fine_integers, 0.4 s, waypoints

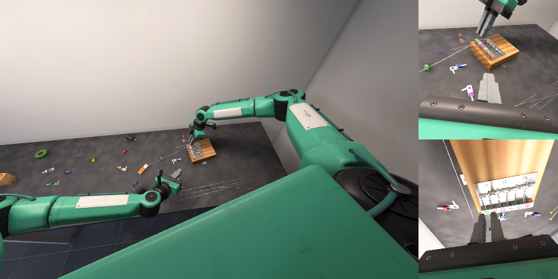R 634 -121 88, 0 42 -91, -100 1 0, 10. L 460 -7 114, 65 -60 -47, -68 -73 0, 0. Base. Head -22 51. Camera 126 -29 749, 57 -23 -78, -38 -93 0
63369,-12069,8762,-19691,19963,4359,1000,45951,-681,11416,22428,-8814,13470,0,0,0,0,-3864,8978

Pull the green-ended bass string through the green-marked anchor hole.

63341,-13016,7829,-18876,19146,5562,1000,45959,-729,11407,22424,-8817,13480,0,2,2,1,-3860,8975
